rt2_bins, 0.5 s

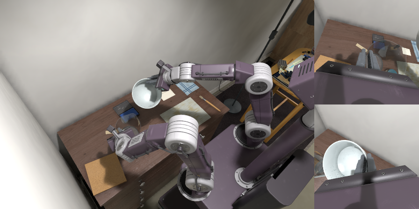R 531 76 346, 71 15 -69, 54 -74 39, 8. L 460 317 204, 70 -21 -68, -15 -98 15, 11. Camera -23 527 1098, 44 -41 -79, -62 -78 6

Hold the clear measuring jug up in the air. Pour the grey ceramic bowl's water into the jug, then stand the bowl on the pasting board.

0 111 51 85 145 179 133 243 113 177 125 133 142 151 240
